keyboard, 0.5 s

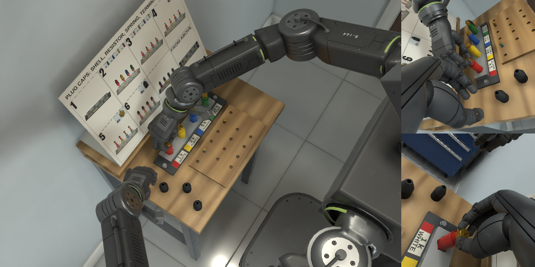R -112 1106 449, 0 100 0, -69 0 -72, 8, tips 13 30 104, 20 50 105, 5 50 104, -8 34 54, -18 33 49. L -149 1046 304, 0 100 0, -21 0 -98, 21, tips 13 -23 105, 20 -57 106, 5 -56 106, -8 -34 55, -18 -32 50. Base. Camera 1189, -2 92 39, 100 2 0

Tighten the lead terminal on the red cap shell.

R> d1 e42 l1 x8 thumb 1 3 -1 index -1 -3 -1 middle -1 -3 -2 ring 0 0 -3 little 0 0 -3
